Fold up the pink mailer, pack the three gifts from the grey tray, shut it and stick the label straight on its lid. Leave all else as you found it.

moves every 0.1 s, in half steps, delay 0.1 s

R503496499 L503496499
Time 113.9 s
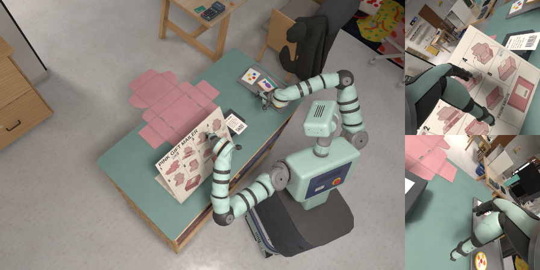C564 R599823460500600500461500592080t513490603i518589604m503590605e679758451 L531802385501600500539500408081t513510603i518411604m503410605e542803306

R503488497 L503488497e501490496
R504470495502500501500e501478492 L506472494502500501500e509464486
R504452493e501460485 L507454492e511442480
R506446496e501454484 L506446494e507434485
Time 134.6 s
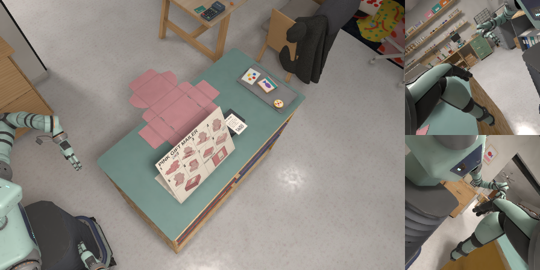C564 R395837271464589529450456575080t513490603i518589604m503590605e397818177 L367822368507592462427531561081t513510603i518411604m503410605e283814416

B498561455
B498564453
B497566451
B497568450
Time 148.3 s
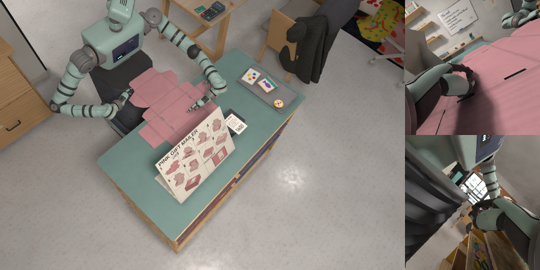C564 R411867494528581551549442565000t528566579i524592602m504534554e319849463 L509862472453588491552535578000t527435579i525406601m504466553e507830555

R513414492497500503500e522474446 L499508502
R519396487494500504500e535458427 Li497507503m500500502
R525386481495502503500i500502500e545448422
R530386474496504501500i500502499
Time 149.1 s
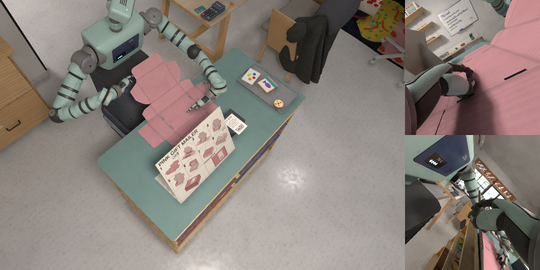C564 R421825485528586543554449567000t528566579i524591602m504534554e333828436 L509862472453588491552536577000t528435579i525407602m504466553e507830555

R565420437494514494500
R569430432494514494500
R573444427493514496500i500502499 Lt500499500i496508503
R578456425493514496500i500502499
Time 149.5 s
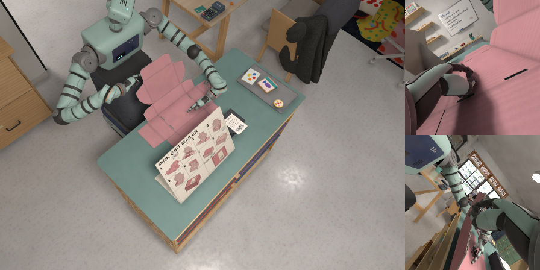C564 R435808471535587536558450564000t528566579i525593602m504534554e346816427 L509862472453588491552536577000t528435579i525407601m505466553e507830554

R581468422493514496500 Lm499500503
R582482418492514497500i499501499
R585496417491514497500i499500500
R585508417493512496500i499499500 Lt500501500i496509503
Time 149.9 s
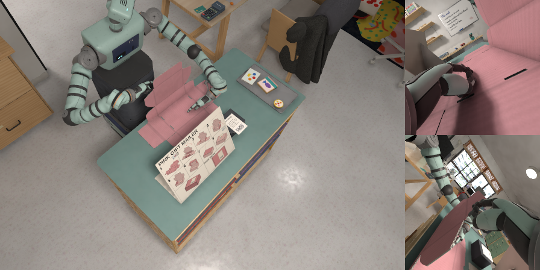C564 R453800453539587528563452561000t528566579i525595601m504534554e361811424 L509862472453588491552536577000t528434579i525407602m505466553e507830555

R582522420495510496500
R578534425i499499500
R568540434496504499500i499499501 Li496510503
R559544444i499499501
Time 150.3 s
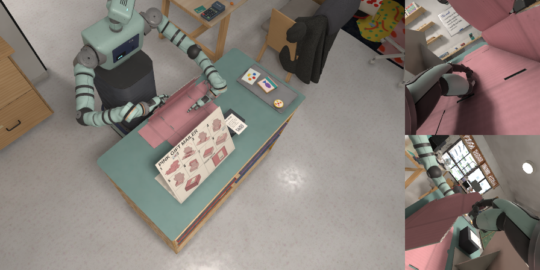C564 R471804436543587523566452558000t528566579i525593601m504534554e377811425 L509862472453588491552536577000t528435579i524407602m504466553e507830555

R547542453i499499501
R540538463i499499500
R518522483i499499500
R490494511i499499500
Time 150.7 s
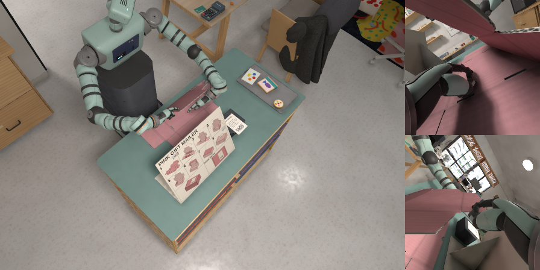C564 R482812425543587522566453558000t528566579i524592602m504534554e389812428 L509862472453588491552536577000t528435579i524407602m504466554e507830555

R460468537
R438452559 Li496510503m500501502
R425450574
R418456582502498501500
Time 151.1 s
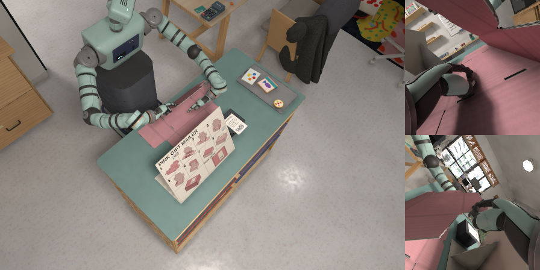C564 R475807432544588521566453558000t528566579i523592602m504534554e381812426 L509862472453588491552536577000t528435579i524407602m504466554e507830555

R415470585506494502500 Li496510503
R414486587507490504500i501500500 Lm500500502
R416500588507488504500
R419514585507486504500 Li496511503
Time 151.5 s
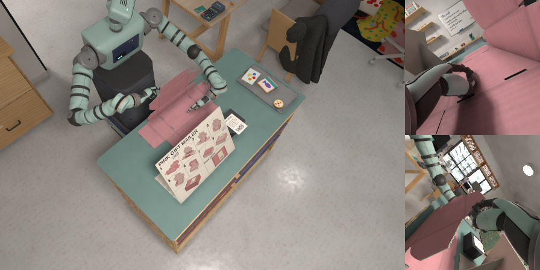C564 R456800450542587524565452559000t528566579i524592602m504534554e363811424 L509862472453588491552536577000t528435579i524407602m504467554e507830555

R423526580509486505500
R426534576509488505500
R423532559508488503500 Lm501499502
R421524528506490502500 L499508504
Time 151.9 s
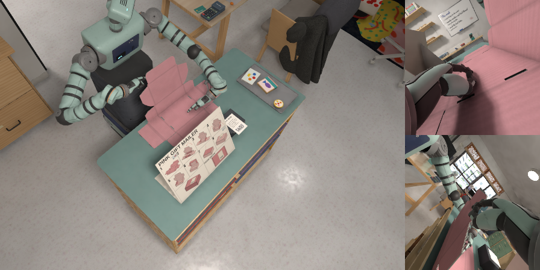C564 R439806467538587531561451562000t528566579i524592602m504534554e348815427 L509862472453588491552536577000t528435579i524408602m504467554e507830555

R427514503505492504500
R437506487 Lm500500501
R456502485
Lm499500501
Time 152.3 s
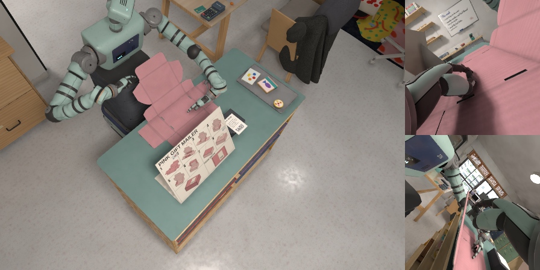C564 R423809469536586536559450563000t528566579i524592602m504534554e333818433 L509862472453588491552536577000t528435579i524408602m505466554e507830555

hold
hold
R499498502
R499498497 Li496510503
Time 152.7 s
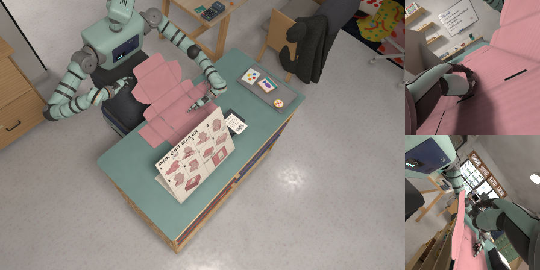C564 R421809468535587536559450564000t528566579i524592602m504534554e331818434 L509862472453588491552536577000t528435579i524408602m505466554e507830555

R496498475496504505500 Lm499500500
R494498449492510512500
R500500418485520518500
R517504394482532523500 Li497510503m500501500
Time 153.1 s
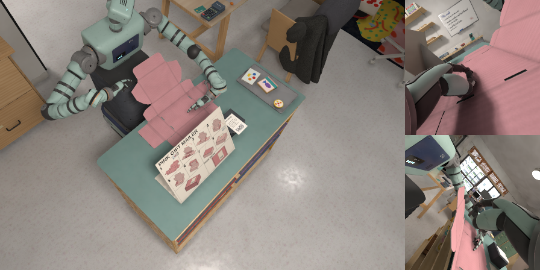C564 R420809462532589532563454563000t528566579i524592602m504534554e329815434 L509862472453588491552536577000t528435579i524408602m504466554e507830555

R553514398482542528500 Lm501501500
R590522414484552528500e565448465
R611528434485560525500e589474462
R619534453488564523500e609492465
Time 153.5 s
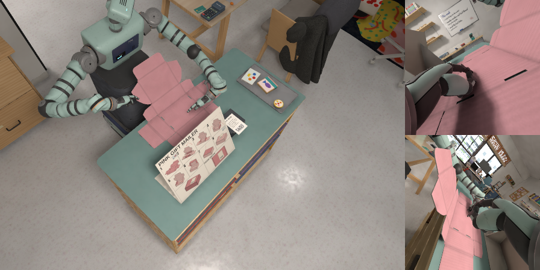C564 R430813440520597514586476545000t528566579i524592602m504534554e336802429 L509862472453588491552536577000t528435579i524408602m505466554e507830555

R619538472493566521500
R618540489496566520500 Li497510504
R614542500496566518500
R614544504496568518500
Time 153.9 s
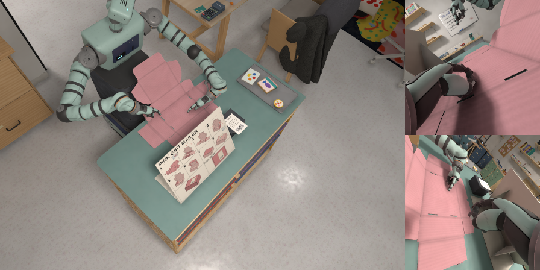C564 R455822432505600503600495500000t528566579i524592602m504534554e360801423 L509862472453588491552536577000t528435579i524408602m505467553e507830555

R614544506499568516500
R612544506499568516500 Li496512503m500500501
R610544505498566518500
R604542505499562516500
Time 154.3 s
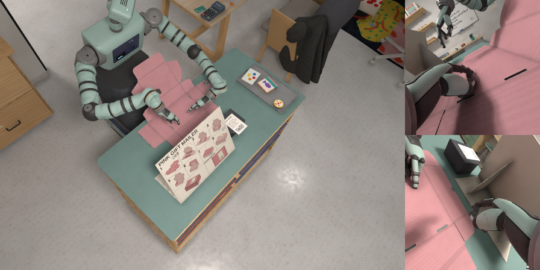C564 R479833433491600504587510451000t528566579i524592602m504534554e390800427 L509862472453588491552536577000t528435579i524408602m505467554e507830555

R583534504498550512500 Li497510503
R556522504497534508500 Li497509503m500499501
R528510505497516503500
hold
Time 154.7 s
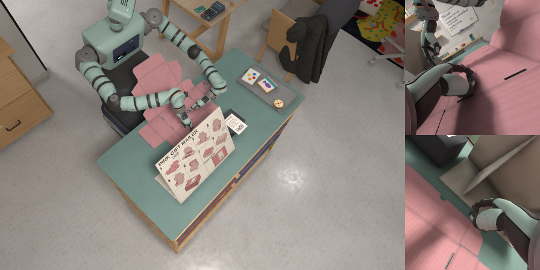C564 R496840433482598509561518423000t528566579i524592602m504534554e415798440 L509862472453588491552536577000t528435579i524407602m505466554e507830555

Lm499500501
Li496510503
hold
Lm500501501
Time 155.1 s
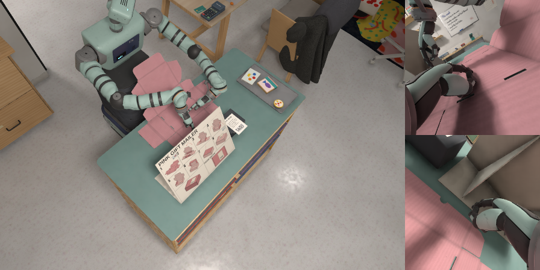C564 R498841434483598508560517422000t528566579i524592602m504534554e416798441 L509862472453588491552536577000t528435579i524407602m504466553e507830555

Rt501500500i500502499 Li497510502
Rt508504499i499509496m500498512
Rt515510495i499517491m500517543
Rt517516489i498519487m499564548 Li497511503
Rt512517484i499518485m499593518 Li497510503
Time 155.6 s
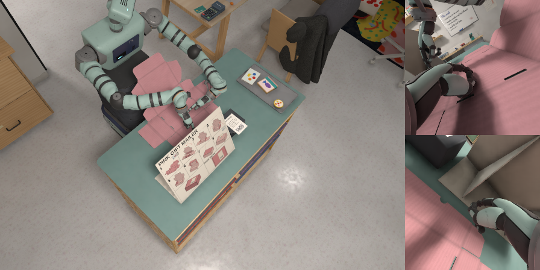C564 R498841433483598508560517422000t539572578i524605596m504537585e416798441 L509862472453588491552536577000t528435579i524407601m504466553e507830555

Rt505512486m500574492
Rt499507492m500534483
Rt499503496i499500500m500507494
Rt500499501i498486509m500493504 Li497511504
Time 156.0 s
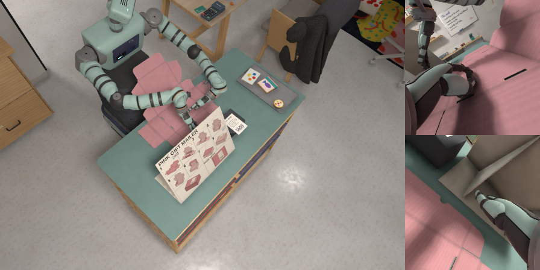C564 R498841433483598508560517422022t548587562i523619583m504623592e416798441 L509862472453588491552536577000t528435579i524407601m504466553e507830555

Rt504497503i497466512m500474510 Lm501500501
R498498499500502500500t504495504i498457504m500457505
Rt505495503i499466496m500459496
Rt504496502i499483495m500477494 Lm500501501
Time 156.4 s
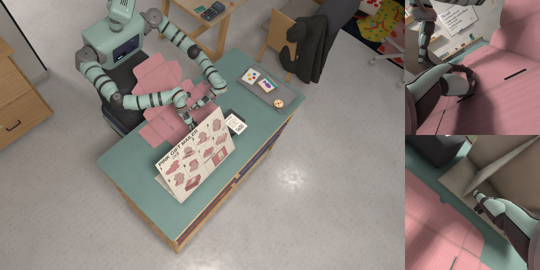C564 R498841433483598508559517421000t551584565i520579593m504587600e416798441 L509862472453588491552536577000t528435579i524407602m505466553e507830555

R499498502i500493496m500491496
Rm500497498
Ri500499499
R504508493 L497496503
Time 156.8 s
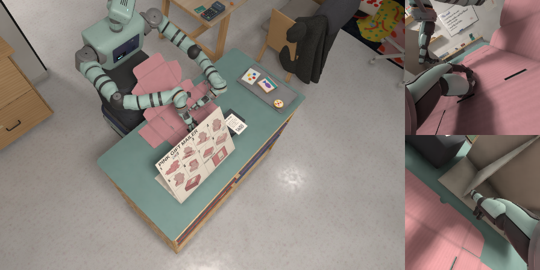C564 R498841433483598508559517421000t554580567i520567588m504571594e416798441 L509862472453588491552536577000t528435579i524408602m505467554e507830555

R515524482 L496474505i496512503m499500501
R520538477 L487452515504498499500
R520546477 L468434532506496500500i500502500m500499500
R513546485 L448434548508496503500i503492498m500499499
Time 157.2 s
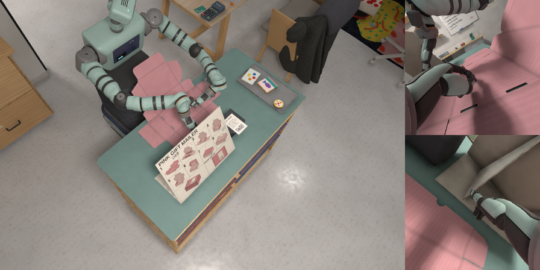C564 R502848429482598509559518421000t554580567i519568588m504571593e419801444 L507855474453588493551534579000t528435579i521419605m504467554e509830558

R504542495 L433444562511496506500i503491498
R497532501 L427452566511496506500i502492498
R496514501 L425456566511494506500
L427458566513494506500
